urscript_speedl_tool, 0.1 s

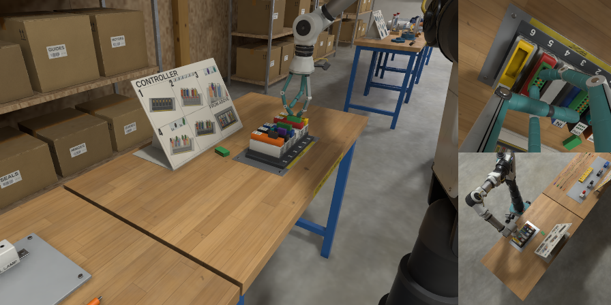R 248 417 1083, -1 100 1, -56 0 -83, 42, tips 0 53 154, 13 7 199, -13 7 199. Base. Camera 1398, 1 48 88, 100 -2 0

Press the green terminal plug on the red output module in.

speedl(in_tool([-0.002, -0.007, -0.059, 0.00, 0.00, 0.00]), a=5)
rq_move(191)
set_thumb([0.000, 0.000, 0.000])
set_index([0.000, 0.000, 0.000])
set_middle([0.000, 0.000, 0.000])
set_base([0.000, 0.000, 0.00])
